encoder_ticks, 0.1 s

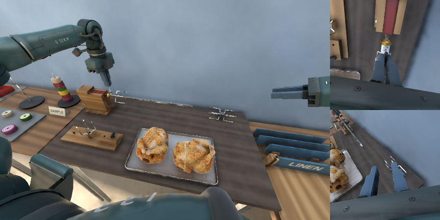R joints 57 44 -31 78 -73 75 -51, 586 -211 227, 30 84 -46, 94 -34 0, 26. L joints 110 62 -106 74 -82 94 105, 503 451 182, 0 1 -100, 100 5 0, 5. Torso joints 391. Base. Camera 108 29 476, 70 25 -67, 34 -94 0
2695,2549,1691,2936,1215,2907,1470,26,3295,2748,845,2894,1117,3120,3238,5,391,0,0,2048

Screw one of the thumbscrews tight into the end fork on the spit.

2695,2549,1691,2936,1215,2907,1470,26,3292,2749,844,2895,1117,3117,3238,0,391,0,0,2048
